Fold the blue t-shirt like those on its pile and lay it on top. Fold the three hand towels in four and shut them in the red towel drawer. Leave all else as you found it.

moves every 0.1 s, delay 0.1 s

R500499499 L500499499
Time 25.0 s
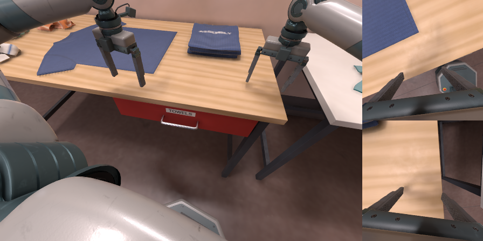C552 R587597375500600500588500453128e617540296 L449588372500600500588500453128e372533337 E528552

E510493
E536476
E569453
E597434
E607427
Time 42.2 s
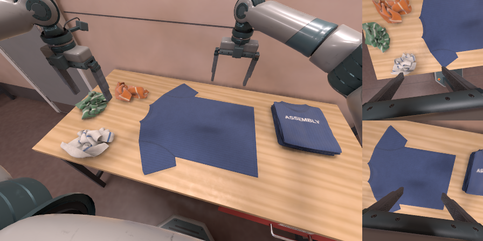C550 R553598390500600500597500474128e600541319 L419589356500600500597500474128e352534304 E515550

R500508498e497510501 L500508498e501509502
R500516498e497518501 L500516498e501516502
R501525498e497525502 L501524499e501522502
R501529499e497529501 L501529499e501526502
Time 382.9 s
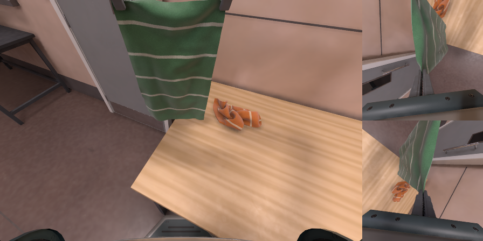C550 R528523368499583556497444583003e607495316 L462523367499583556502556417004e385494309 E500550

hold
L501498500500501500500
hold
hold
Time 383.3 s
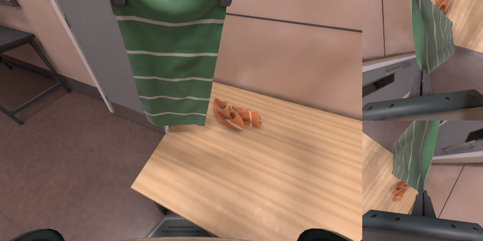C550 R528521368500582557500443582003e607493314 L462521368500581558500558419004e385494309 E500550

R500498498
hold
hold
R500498498 L500499497
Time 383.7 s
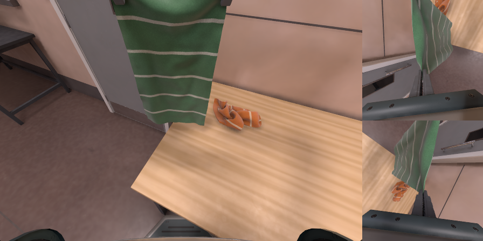C550 R528521368500582557500443582003e607493314 L462521368500582558500558418004e385494309 E500550

hold
hold
R500499498
hold
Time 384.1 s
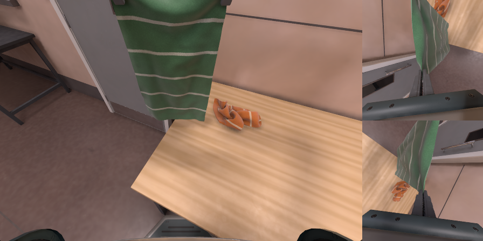C550 R528521367500582557500443582003e607492314 L462521368500582558500558418004e385494308 E500550

hold
hold
hold
hold
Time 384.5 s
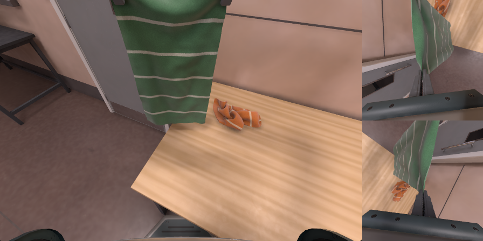C550 R528521367500582557500443582003e607492314 L462521368500582558500558418004e385494309 E500550

hold
hold
hold
hold
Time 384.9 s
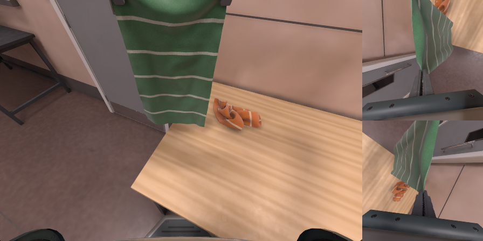C550 R528521367500582557500443582003e607492314 L462521368500582558500558418004e385494309 E500550

hold
hold
hold
hold
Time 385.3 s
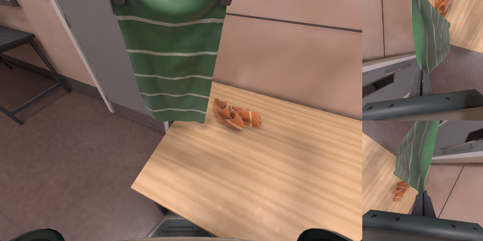C550 R528521367500582557500443582003e607492314 L462521368500582558500558418004e385494309 E500550

hold
hold
hold
hold
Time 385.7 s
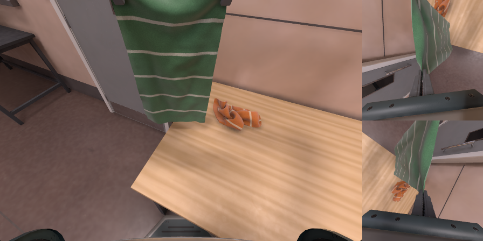C550 R528521367500582557500443582003e607492314 L462521368500582558500558418004e385494309 E500550

hold
hold
hold
hold
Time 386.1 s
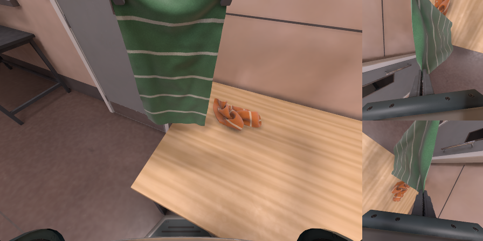C550 R528521367500582557500443582003e607492314 L462521368500582558500558418004e385494309 E500550

hold
hold
hold
hold
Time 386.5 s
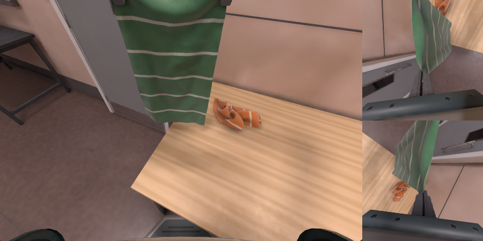C550 R528521367500582557500443582003e607492314 L462521368500582558500558418004e385494309 E500550

hold
hold
hold
hold
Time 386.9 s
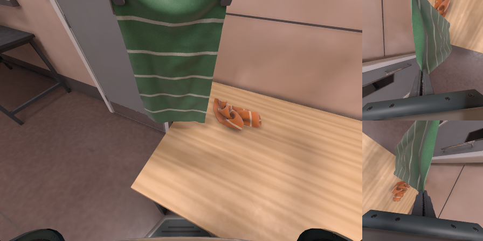C550 R528521367500582557500443582003e607492314 L462521368500582558500558418004e385494309 E500550

hold
hold
hold
hold
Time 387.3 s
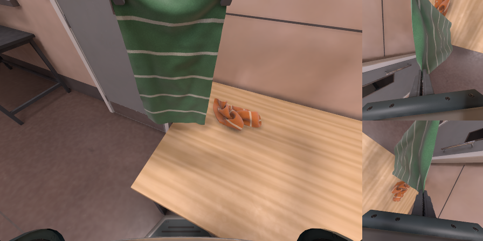C550 R528521367500582557500443582003e607492314 L462521368500582558500558418004e385494309 E500550

hold
hold
hold
hold
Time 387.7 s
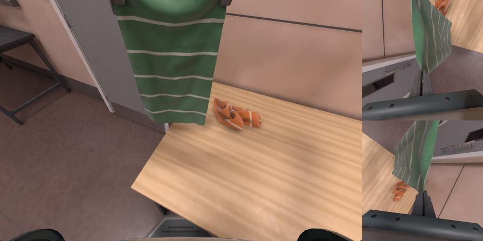C550 R528521367500582557500443582003e607492314 L462521368500582558500558418004e385494309 E500550

hold
hold
B499499499
B496492494
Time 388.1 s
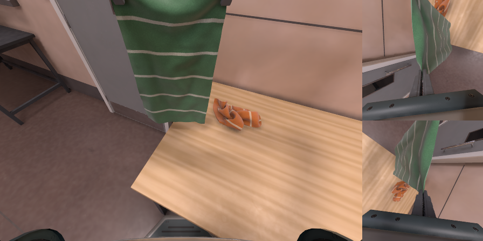C550 R528521367500582557500443582003e607492314 L462521368500582558500558418004e385494309 E500550

B491479484
B485465473
B479454463
B475447457
